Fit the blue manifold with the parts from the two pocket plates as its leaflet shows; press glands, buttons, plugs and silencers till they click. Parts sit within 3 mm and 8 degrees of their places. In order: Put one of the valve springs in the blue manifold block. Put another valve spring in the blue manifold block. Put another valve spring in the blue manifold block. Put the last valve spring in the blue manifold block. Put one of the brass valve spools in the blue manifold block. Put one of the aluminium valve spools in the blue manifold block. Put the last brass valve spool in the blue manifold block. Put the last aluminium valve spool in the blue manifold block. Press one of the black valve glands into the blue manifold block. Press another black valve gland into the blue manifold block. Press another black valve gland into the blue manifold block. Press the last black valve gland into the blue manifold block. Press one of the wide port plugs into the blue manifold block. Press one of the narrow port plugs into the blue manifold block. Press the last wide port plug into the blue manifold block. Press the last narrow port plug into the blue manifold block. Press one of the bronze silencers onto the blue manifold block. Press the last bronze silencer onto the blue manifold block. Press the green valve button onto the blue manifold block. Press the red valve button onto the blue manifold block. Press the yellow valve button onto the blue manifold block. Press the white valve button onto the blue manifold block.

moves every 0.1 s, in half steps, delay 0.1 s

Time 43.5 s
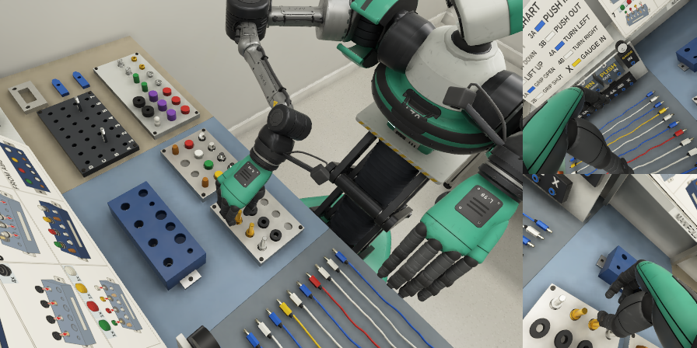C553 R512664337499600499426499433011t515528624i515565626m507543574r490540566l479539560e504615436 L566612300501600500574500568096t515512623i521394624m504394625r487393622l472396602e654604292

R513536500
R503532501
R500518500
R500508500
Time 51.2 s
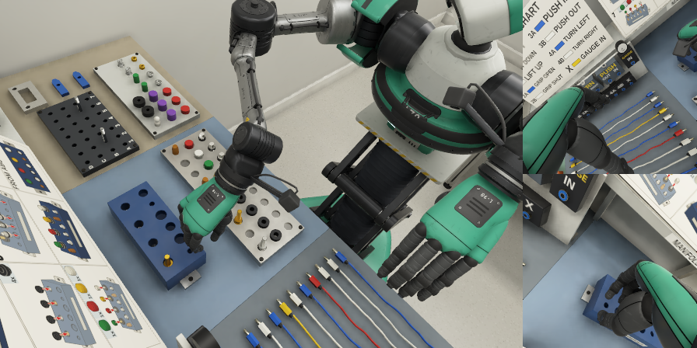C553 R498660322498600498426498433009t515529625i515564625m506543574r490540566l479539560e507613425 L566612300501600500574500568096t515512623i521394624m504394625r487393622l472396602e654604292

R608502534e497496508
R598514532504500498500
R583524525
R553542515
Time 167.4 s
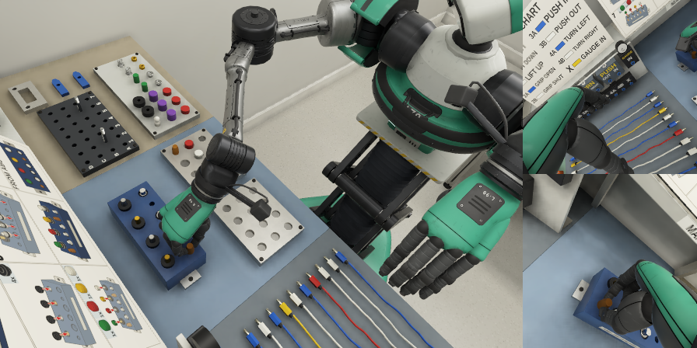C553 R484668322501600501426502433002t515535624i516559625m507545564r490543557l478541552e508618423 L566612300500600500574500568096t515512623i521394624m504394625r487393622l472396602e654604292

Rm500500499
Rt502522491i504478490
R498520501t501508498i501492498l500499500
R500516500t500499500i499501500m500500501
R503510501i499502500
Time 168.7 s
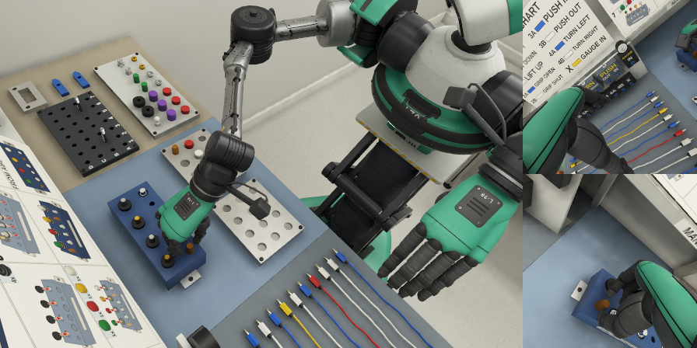C553 R484665322502600502426503433011t515528624i515567626m507542570r490539562l479539557e508615423 L566612300501600500574500568096t515512623i521394624m504394625r487393622l472396602e654604292

R493468538m500500502r500500502l500500502
R483482567500500500500m500501502l500500502
R476490589498500501500r500501501
R473498604r500501501
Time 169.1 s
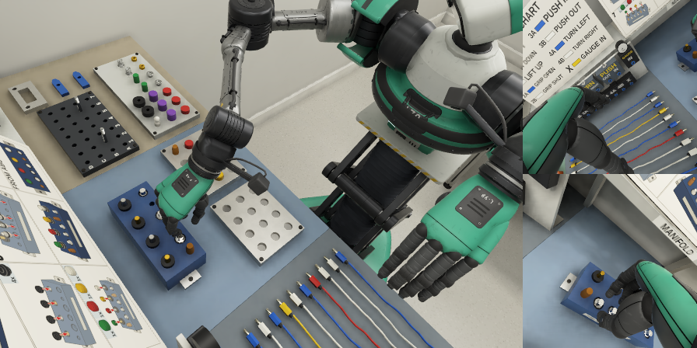C553 R481660334501600502426502433012t515528624i515567626m507542572r490539564l478539559e505614435 L566612300501600500574500568096t515512623i521394624m504394625r487393622l472396602e654604292

R474500610m499501501r500501501e493498607
R472502611500500500500m499501501r500501501e501496606
R474502610m500501501r500500501e509498604
R473500609500500500500m500501501e517502602
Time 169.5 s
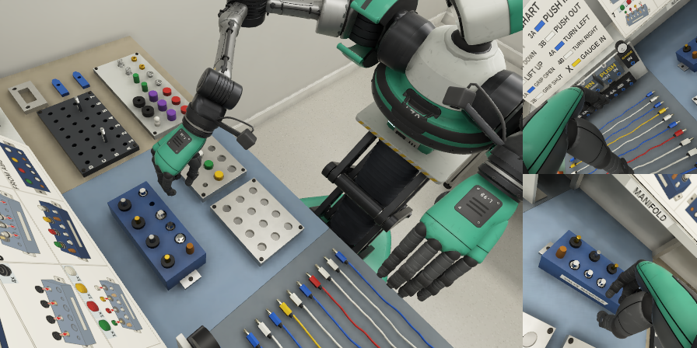C553 R475660356500600501426501433012t515528624i515567626m506543573r490540566l478539559e505614458 L566612300501600500574500568096t515512623i521394624m504394625r487393622l472396602e654604292

R473500609e524500602
R473504609500500500500e531498599
R474514606
R477530591500500500500
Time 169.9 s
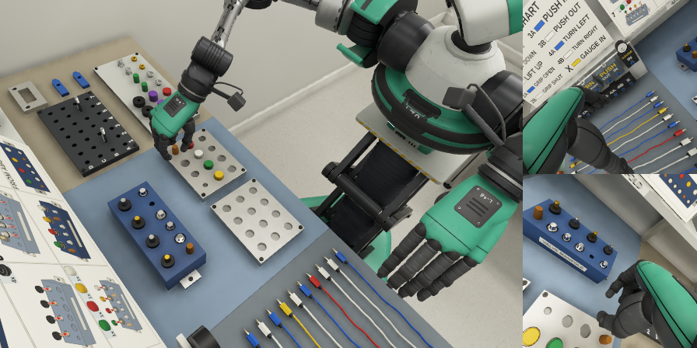C553 R469661379499600500426500433012t515528624i515567626m506544574r490540566l478539559e511614478 L566612300501600500574500568096t515512623i521394624m504394625r487393622l472396602e654604292

R482552575500500500500
R489560544
R496558518
R500544500
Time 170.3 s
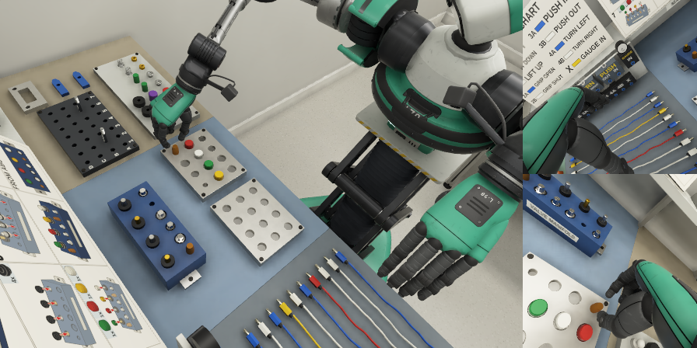C553 R467672389499600500426500433012t515528624i515567626m506544574r490540566l478539559e515615485 L566612300501600500574500568096t515512623i521394624m504394625r487393622l472396602e654604292

R500528500
R500512500
hold
hold
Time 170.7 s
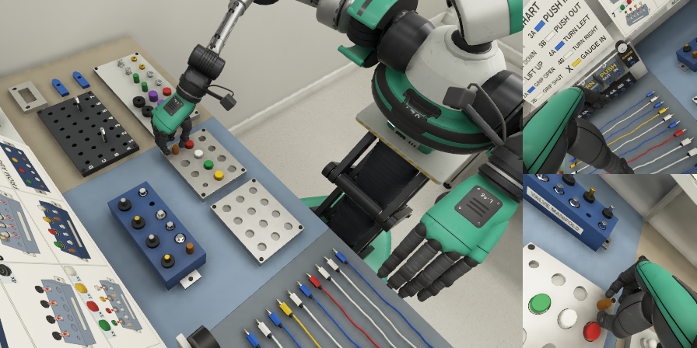C553 R467676389499600500426500433012t515528624i515567626m506544574r490540566l478539559e515616485 L566612300501600500574500568096t515512623i521394624m504394625r487393622l472396602e654604292

hold
Rt500501500i501495499
Rt500504500i501493499
hold
Ri500496500
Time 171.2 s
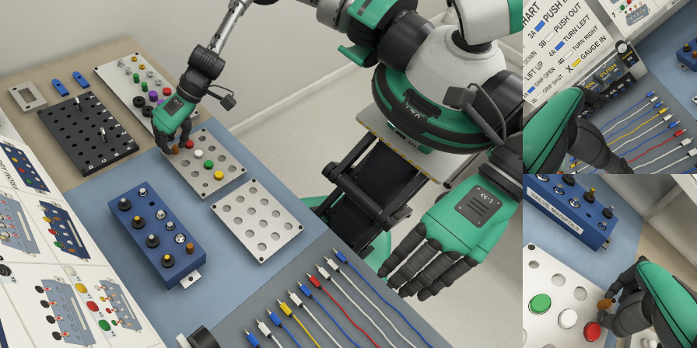C553 R467676389499600500426500433007t515531624i516561625m506544574r490540566l478539559e515616485 L566612300501600500574500568096t515512623i521394624m504394625r487393622l472396602e654604292

Rt500503500i500496500
Rt500503500i500501500
Rt500501500i500498500
Rt500505499i501494498m500500498r500501498l500500499
Ri501492498m500500497r500500497l501500497
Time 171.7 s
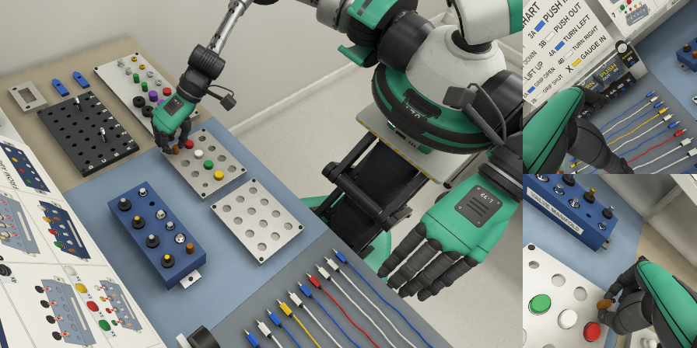C553 R467676389499600500426500433005t515532624i516561626m506544574r490540566l478539559e515616485 L566612300501600500574500568096t515512623i521394624m504394625r487393622l472396602e654604292

Rt500506499i501492498m500500497r500500497
Rt500507498m500500497r500500497
Rm500500497r500500497l500500498
Rm500500497r500500497l500500498
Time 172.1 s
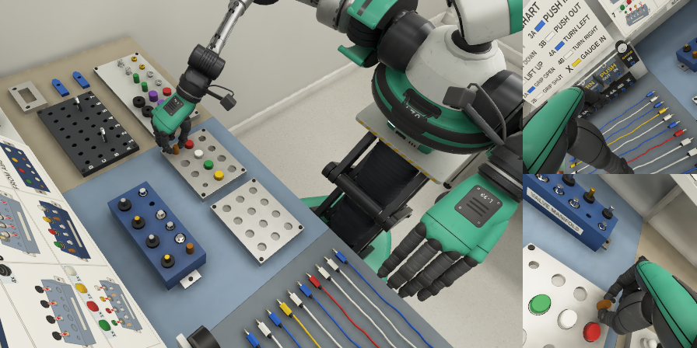C553 R467676389499600500426500433004t515532624i516559626m506544570r490540562l479539556e515616485 L566612300501600500574500568096t515512623i521394624m504394625r487393622l472396602e654604292

Rt501506498m500500497l500501498
R500494500
R500484500m500500497r500501499l500501499
R500464500
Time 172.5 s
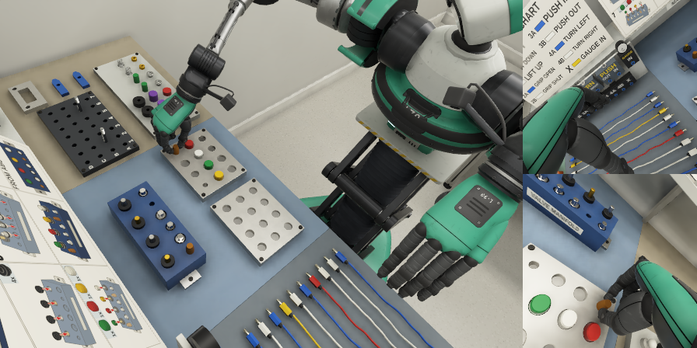C553 R467675389499600500426500433004t515532624i516559626m506544567r490540560l479540554e515616485 L566612300501600500574500568096t515512623i521394624m504394625r487393622l472396602e654604292

R499448494
R497438468r499501499l500501499
R492438437
R486458408e461492421
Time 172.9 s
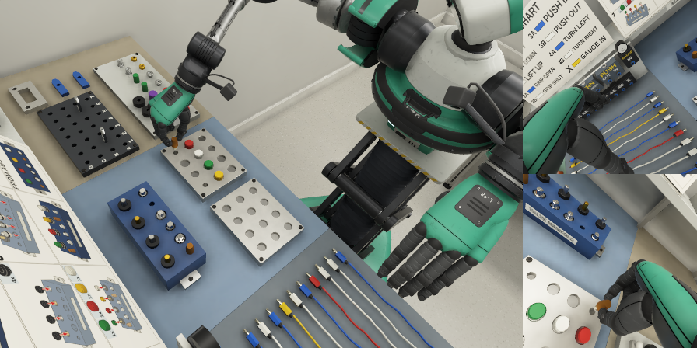C553 R466665385499600500426500433005t515532624i516558626m506544565r490541559l478541553e512615480 L566612300501600500574500568096t515512623i521394624m504394625r487393622l472396602e654604292

R484478391e460492401
R486492386
R487498388
R488502398
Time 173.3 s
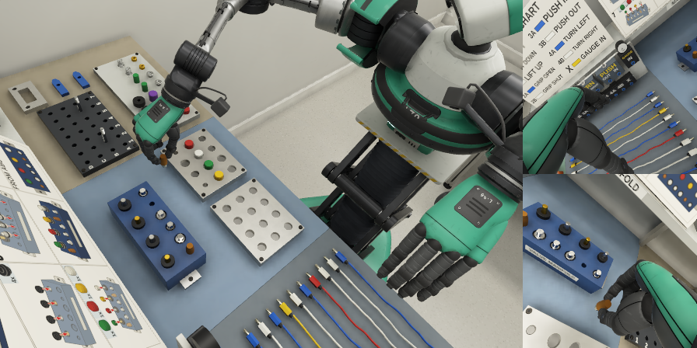C553 R463660363500600501426500433005t515532624i516558626m506544565r490542558l478541553e505614459 L566612300501600500574500568096t515512623i521394624m504394625r487393622l472396602e654604292

R489506413
R491514444
R495520473
R498516492
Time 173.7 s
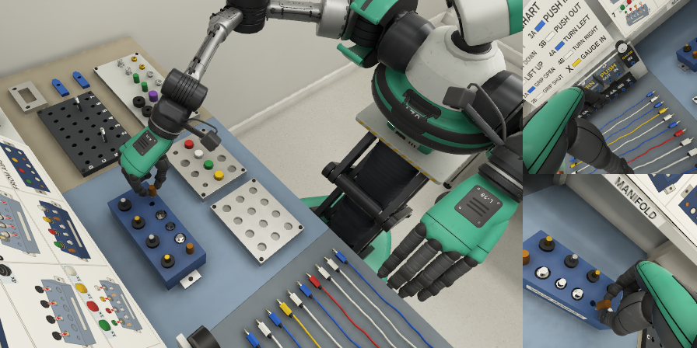C553 R461662347500600501426501433005t515532624i516558626m506544565r490542558l478541553e504615446 L566612300501600500574500568096t515512623i521394624m504394625r487393622l472396602e654604292

hold
hold
hold
hold
R498500501
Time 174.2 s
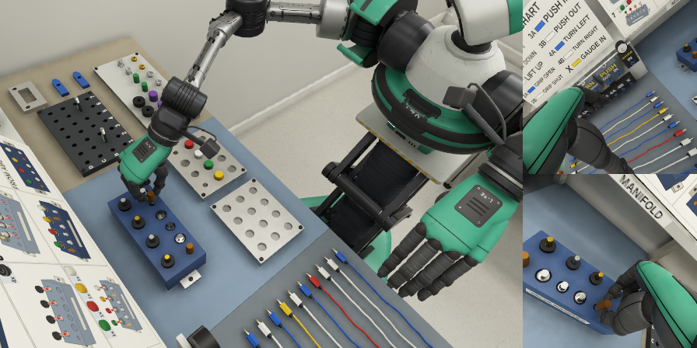C553 R461664347500600500426500433005t515532624i516558626m506544565r490542558l478541553e504616445 L566612300501600500574500568096t515512623i521394624m504394625r487393622l472396602e654604292

R497502499
R497506499
R500508500
R500510500
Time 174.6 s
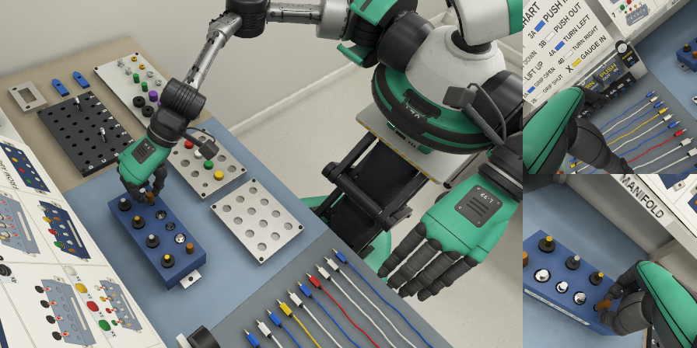C553 R461665347500600500426500433005t515532624i516558626m506544565r490542558l478541553e504616445 L566612300501600500574500568096t515512623i521394624m504394625r487393622l472396602e654604292

R500510500
R500512500
R501510502
hold
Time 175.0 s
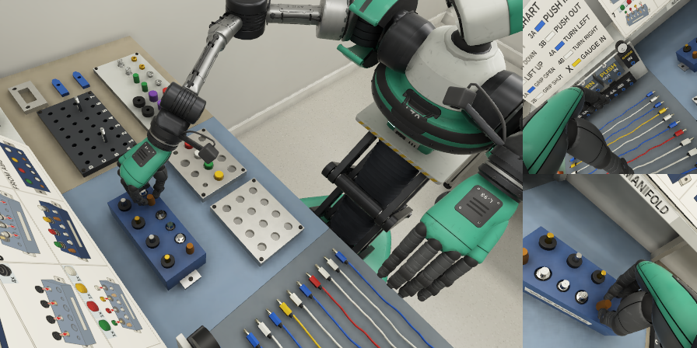C553 R461667347500600500426500433005t515532624i516558626m506544565r490542558l478541553e504617445 L566612300501600500574500568096t515512623i521394624m504394625r487393622l472396602e654604292

R500500500
hold
hold
R500506500t501509498i502491497m500500501
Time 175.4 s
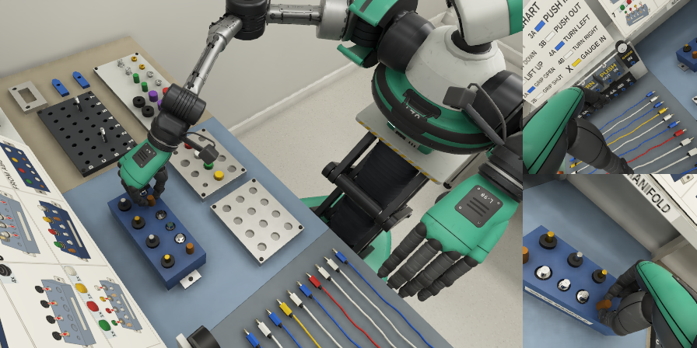C553 R461668347500600500426500433005t515532624i516558626m506544565r490542558l478541553e504617445 L566612300501600500574500568096t515512623i521394624m504394625r487393622l472396602e654604292

R500512500t502519494i503482493l501499500
R500520500t503529488i505473486
R501528502t503530487i505472486m500500498r500501499l500500499
R501528502t504530487m500501498r500501498
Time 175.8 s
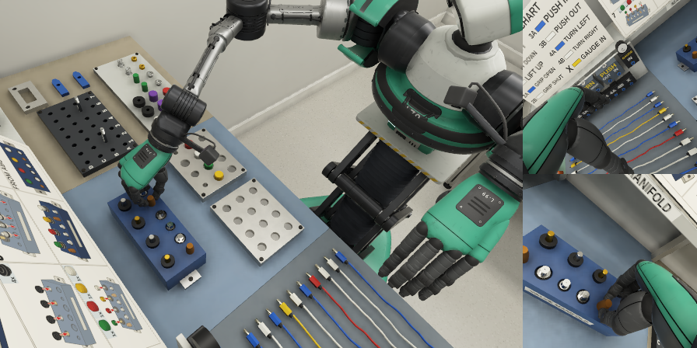C553 R461668347499600499426499433003t515533624i516557625m507544566r490542558l478541553e504618445 L567611300500600500574500568096t515512623i521394624m504394625r487393622l472396602e654604292

Rm500501498l500501498
Ri505472486
Rm500500499r500501499
R500524500t503523491i504478490
R500520500t501508498i501492498r499500500e500498500
R500516500t500499500i500501500m500500501r500499500
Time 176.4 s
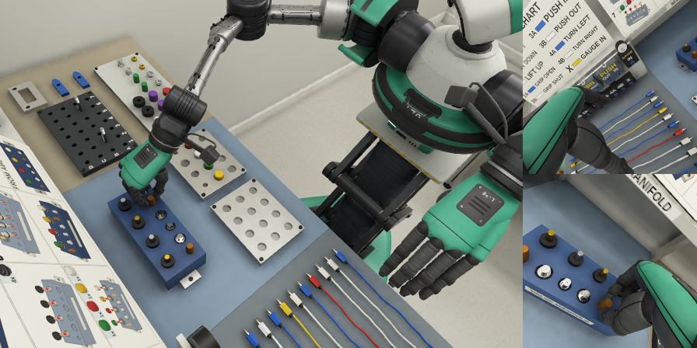C553 R461669347499600499426499433003t515533624i516557625m507545563r490543556l478542551e504618445 L567612300500600500574500568096t515512623i521394624m504394625r487393622l472396602e654605292

R500512500i500501500
R500502500t500499500i500502500
R503498501t501499500i500503500
R503496501t501496500i500507500m500500501r500500502l500499501
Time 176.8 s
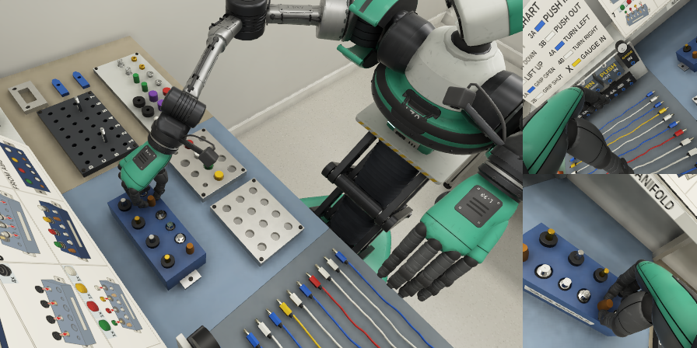C553 R460669347499600500426500433007t514530624i516559625m507545564r490542556l478542551e504617445 L566612300501600500574500568096t515512623i521394624m504394625r487393622l472396602e654605292

R500494500t501495500i499508500m500498504r500500504l500499504
R500490500t500498500m500499503r500499503l500499503
R500482500i499503500m500498505r500498506l501499505
R500476500m500498504r500499505
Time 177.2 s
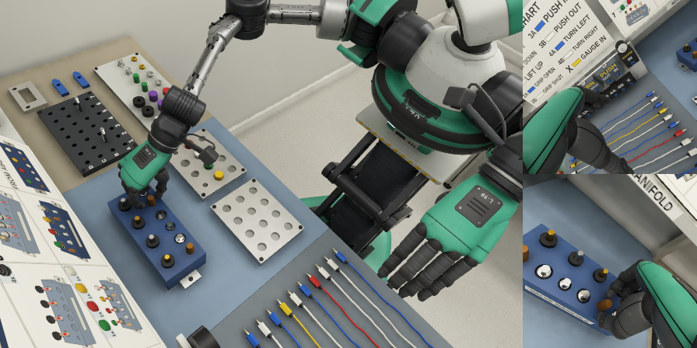C553 R461668347500600500426500433014t515526624i515567625m507544568r490541560l478541554e504617445 L566612300501600500574500568096t515512623i521394624m504394625r487393622l472396602e654605292

R500472500m500499504r500499505l500500503
R500476500i500499500r500500502l500500502
R500484500m500501502r500500502
Rr500500501
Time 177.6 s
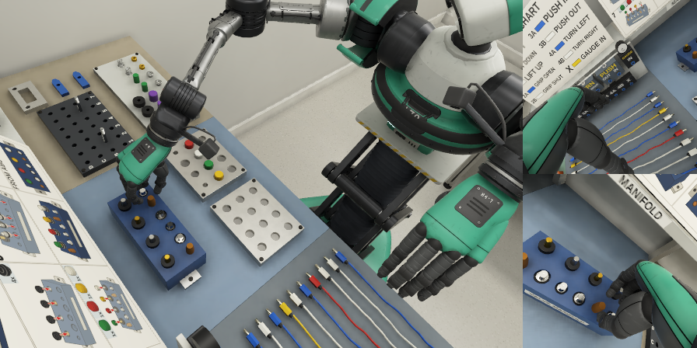C553 R460663347499600500426500433013t515527624i515567625m507542572r490540565l478540558e504615445 L566612300501600500574500568096t515512623i521394624m504394625r487393622l472396602e654605292

Rm499501502l501500501
hold
hold
Rt500496501i500506501
Rt500484502i499518502
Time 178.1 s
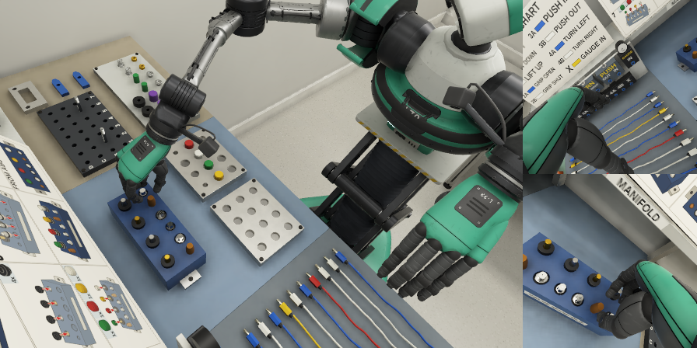C553 R460662347500600500426500433014t515526624i515568625m506543574r490540566l479540559e504615445 L566612300501600500574500568096t515512623i521394624m504394625r487393622l472396602e654605292

Rt500471501i500529501l500499500
Rt500467498i500529498
Rt500476497i501521496
Rt500487497
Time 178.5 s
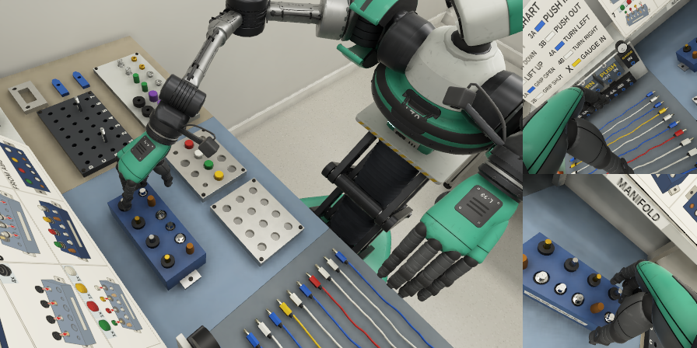C553 R460663347500600500426500433065t515493624i515601625m506543574r490540566l479539559e504615445 L566612300501600500574500568096t515512623i521394624m504394625r487393622l472396602e654605292

hold
hold
hold
R504494503t500509502i499489502
R505490506t500515502i499484501
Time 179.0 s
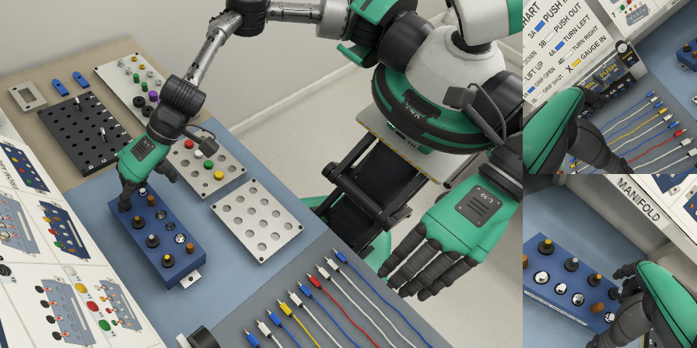C553 R461663347500600500426500433071t515488623i515605623m506543574r490540566l479539559e504615445 L566612300501600500574500568096t515512623i521394624m504394625r487393622l472396602e654605292

R509488513t500516499i500483495
R516490521t500512494i500487488
R522492529t500510488i501488484
R527494535t501510484i501490488
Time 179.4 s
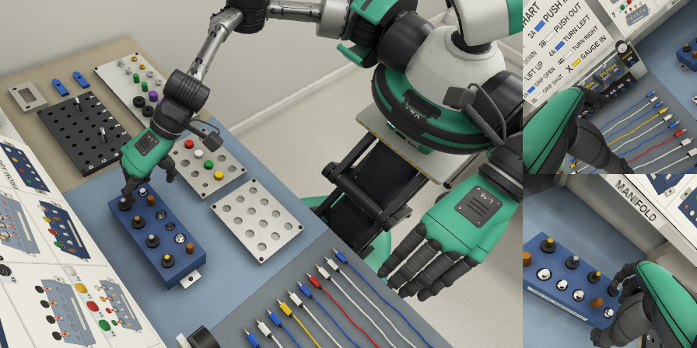C553 R463660350499600500426500433041t515507621i515583616m506543574r490540566l479539559e504615450 L566612300501600500574500568096t515512623i521394624m504394625r487393622l472396602e654605292

R532498540t501510488i502490494
R534500543t501512493i501492499e506492551
R535500545t499502500i500498500
R535498545t500507498i501492498m500500498r500500498l500501499
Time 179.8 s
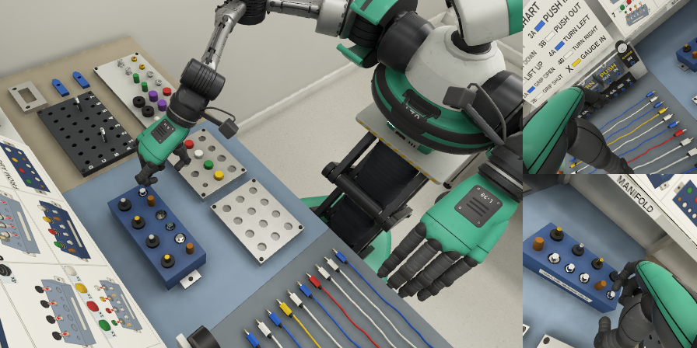C553 R470660358499600500426499433022t516520607i517571608m506543574r490540566l479539559e505614460 L566612300501600500574500568096t515512623i521394624m504394625r487393622l472396602e654605292

R535500545t500502499i500498500m500500501r500501500l500500501
R535500545t501503499m500500501r500500501l500500501
R535502545t501501500r500500501
R535506545t501504499i501495498m500500499r500500499l501500499
